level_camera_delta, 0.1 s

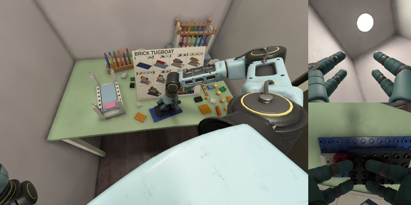R 86 619 366, 0 100 0, -93 0 -37, 16, tips 19 -16 108, 19 16 108, -19 17 108, -19 -17 108. L -315 169 9, 15 -95 27, 81 27 52, 46, tips 19 31 131, 19 -32 131, -19 -31 131, -19 31 131. Base. Head -34 57. Camera 659, 0 84 54, 100 0 0

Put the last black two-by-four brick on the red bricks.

R503483502500500500501t500500500i500500500m500500500r500500500 L500500500500500500501t500501499i500500500m500500500r500500500 B500500500
